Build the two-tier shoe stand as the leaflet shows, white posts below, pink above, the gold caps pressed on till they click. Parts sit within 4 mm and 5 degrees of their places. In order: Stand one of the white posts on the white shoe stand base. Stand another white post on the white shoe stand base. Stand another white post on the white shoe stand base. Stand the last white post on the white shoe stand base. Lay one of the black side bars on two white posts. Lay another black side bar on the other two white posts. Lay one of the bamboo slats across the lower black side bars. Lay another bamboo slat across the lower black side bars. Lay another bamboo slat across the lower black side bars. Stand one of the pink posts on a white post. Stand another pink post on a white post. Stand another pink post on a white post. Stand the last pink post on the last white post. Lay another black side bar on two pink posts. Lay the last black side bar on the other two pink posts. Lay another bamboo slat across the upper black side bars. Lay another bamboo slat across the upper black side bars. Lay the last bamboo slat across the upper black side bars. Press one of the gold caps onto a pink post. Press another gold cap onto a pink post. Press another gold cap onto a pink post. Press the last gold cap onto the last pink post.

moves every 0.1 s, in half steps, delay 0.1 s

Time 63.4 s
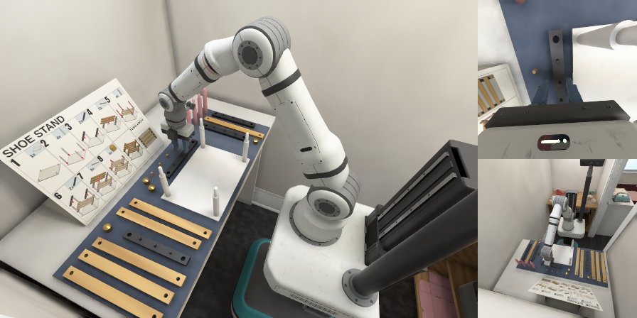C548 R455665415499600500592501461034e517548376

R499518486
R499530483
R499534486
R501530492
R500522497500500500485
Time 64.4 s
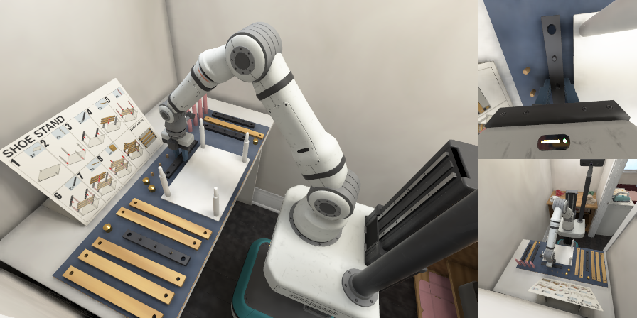C548 R455674412499600500592501461025e513551377

hold
R500488500500500500490
R500470500
R501438504
R505414506
R511396517
R516394528500502500500
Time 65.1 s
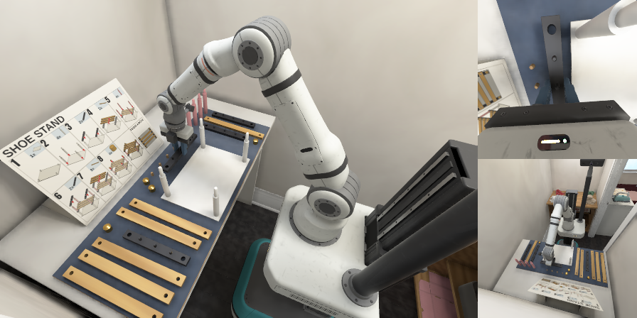C548 R455663413499600500592501461025e518546374

R519404538500514500500
R522420541499526498500
R525430549499534498500
R529432556500538500500
R537432560500540500500
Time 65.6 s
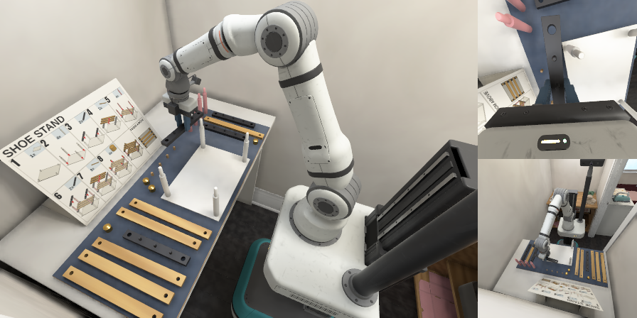C548 R461638424500600500583500445025e530539374

R541430559500540500500
R545432548500540500500
R549432533502540499500
R553430512502540499500
R555430495500540500500
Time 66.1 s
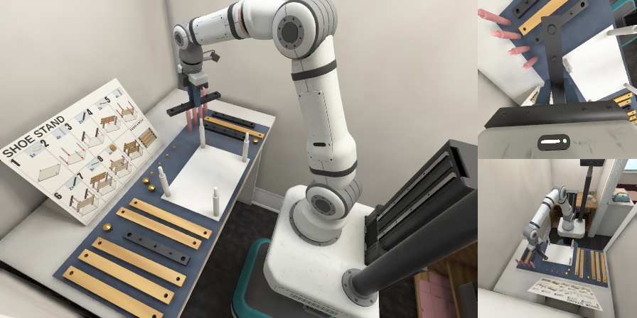C548 R472620436499600500559501419025e539535373

R558432477500540500500
R560434463499538498500
R557442453499538498500
R553454451500540500500
R547476456500540500500
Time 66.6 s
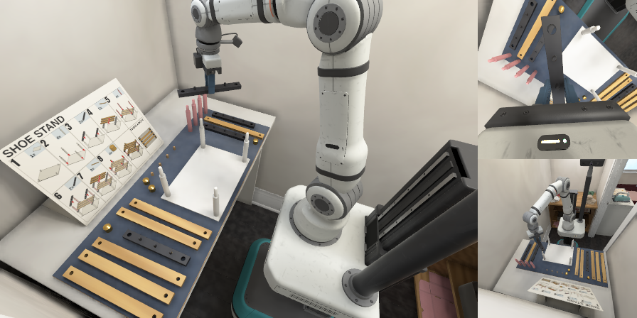C548 R487604428499600500527501404025e553527361

R542496462499540498500
R531522471499540498500
R524544479500540500500
R516570485500538500500
R509588493500538500500
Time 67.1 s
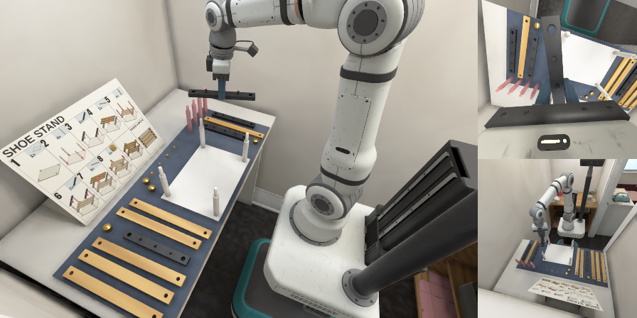C548 R495608420499600501491501400025e559526355

R503596498500536500500
R502590499498534501500
R502566499500524500500
R500540500500514500500
R499518498500506500500
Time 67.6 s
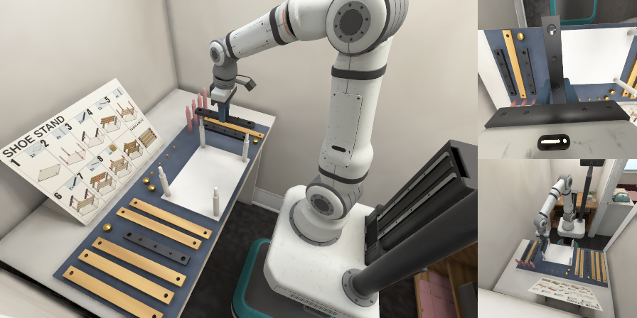C548 R496629419500600500464500407025e554527360

hold
R500500500
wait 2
R500506500500502500500
R500512500
R500518500
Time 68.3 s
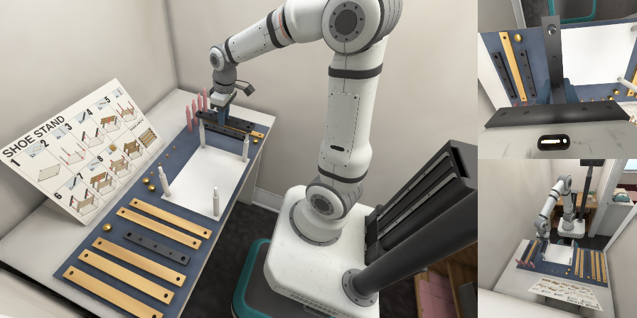C548 R496631419500600500462500407025e553527361

R500520500
R500524500
R500528500
R500532500
R500534500
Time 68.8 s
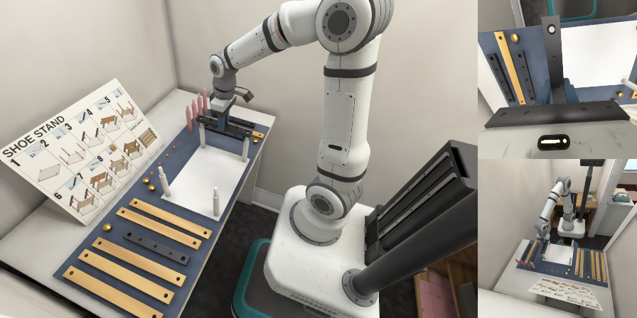C548 R496638419500600500462500407025e550529364

R500530500
R500524500
hold
hold
R500500500
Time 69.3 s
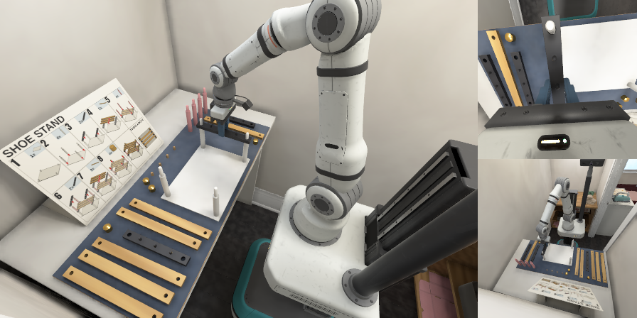C548 R496644419500600500462500407025e548530366

hold
R500500500501500502510
R500500500501500502509
hold
hold
R502498499
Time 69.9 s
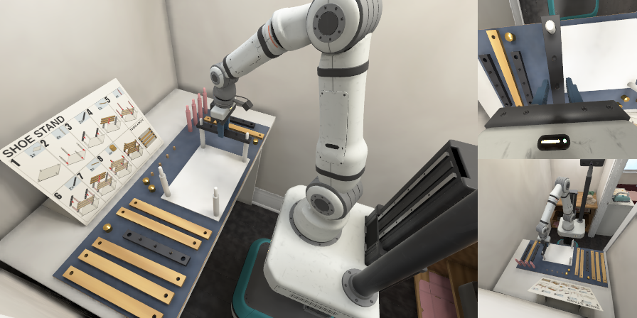C548 R496644419499600501462500407034e548530366

R502486499
R500470500
R500442500
R501422502
R506420508
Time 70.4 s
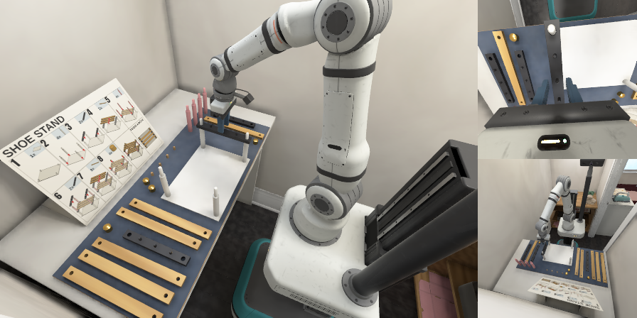C548 R496634419499600501462500407034e553528361

R514438517
R522474531499500498500
R529510541
R535548551
R535574559
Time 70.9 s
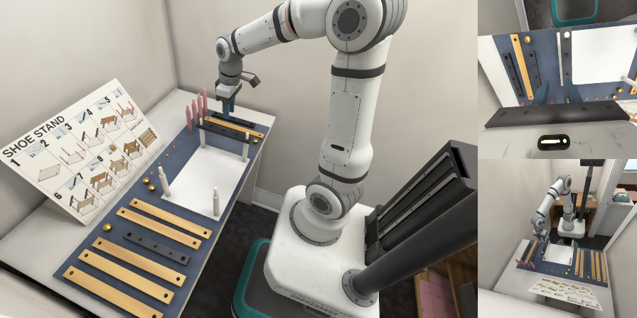C548 R502630427499600500462500407034e554528363

R524588563
R508592565
R486592567
R473590566
R465582560
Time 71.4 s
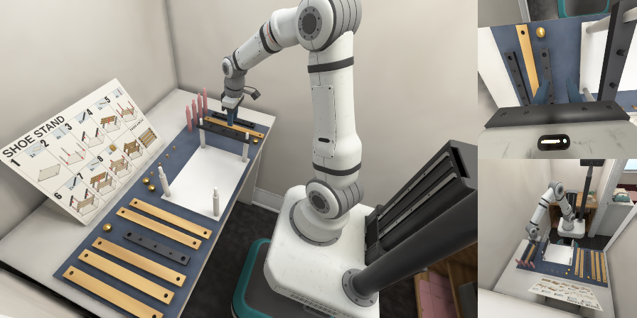C548 R502653444500600500462500407034e544537383

R464572551
R471552538
R482532522
R493512511
R497504502
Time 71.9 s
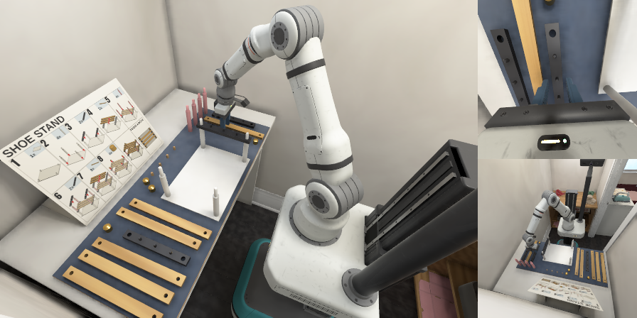C548 R496665453500600500462500407034e536546394

hold
hold
hold
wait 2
R500508500
R500520500
